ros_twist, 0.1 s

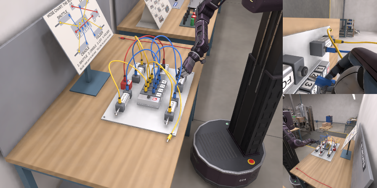R 463 51 964, 72 -16 -68, 26 97 4, 2, tips 11 31 104, 13 53 105, 6 38 53, -8 37 47, -18 35 43. Base. Camera 903 1187 1839, -16 -75 -64, -98 21 -1

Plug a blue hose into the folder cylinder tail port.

twist: {linear: {x: 0.000, y: 0.000, z: 0.000}, angular: {x: 0.00, y: 0.00, z: 0.00}}
gripper: {position: 0.000}
thumb: {thumb_x: 0.000, thumb_y: 0.000, thumb_z: 0.000}
index: {index_x: 0.000, index_y: 0.000, index_z: 0.000}
middle: {middle_x: 0.000, middle_y: 0.000, middle_z: 0.000}
ring: {ring_x: 0.000, ring_y: 0.000, ring_z: 0.000}
little: {little_x: 0.000, little_y: 0.000, little_z: 0.000}
cmd_vel: {linear: {x: 0.000, y: 0.000}, angular: {z: 0.00}}
